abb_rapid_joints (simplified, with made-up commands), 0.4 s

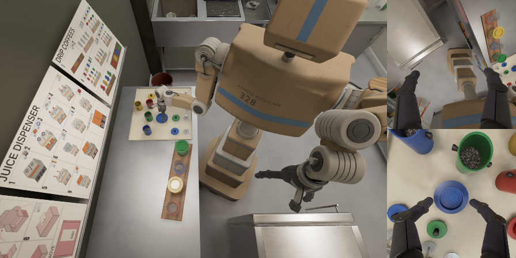R joints 12 -7 89 91 19 -78 22, 107 -563 46, 13 -11 -99, -64 -76 0, 74, tips 0 -45 146, 0 45 147. L joints 143 6 -122 85 -73 55 -108, 383 143 559, 0 0 -100, 0 -100 0, 126, tips 0 75 146, 0 -74 147. Torso joints 707. Base. Camera 601 -48 1134, -41 -22 -89, -47 88 0
T_ROB_R: MoveAbsJ [11.6,-6.7,88.6,91.3,19.2,-77.5,21.8], v10, fine, tool0;
T_ROB_R: g_MoveTo 73.9;
T_ROB_R: Set_thumb [0.0,-45.4,146.2];
T_ROB_R: Set_index [0.0,45.1,146.6];
T_ROB_L: MoveAbsJ [143.4,6.0,-121.6,85.0,-72.8,54.7,-107.9], v10, fine, tool0;
T_ROB_L: g_MoveTo 126.1;
T_ROB_L: Set_thumb [0.0,74.6,146.0];
T_ROB_L: Set_index [0.0,-74.0,146.6];
Set_torso [707.4];
Set_base [0.0,0.0,0.0];

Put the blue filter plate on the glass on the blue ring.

T_ROB_R: MoveAbsJ [12.9,-6.0,91.5,86.9,17.1,-73.6,21.1], v50, fine, tool0;
T_ROB_R: g_MoveTo 74.1;
T_ROB_R: Set_thumb [0.0,-45.8,146.2];
T_ROB_R: Set_index [0.0,45.0,146.6];
Set_base [0.2,0.1,0.0];
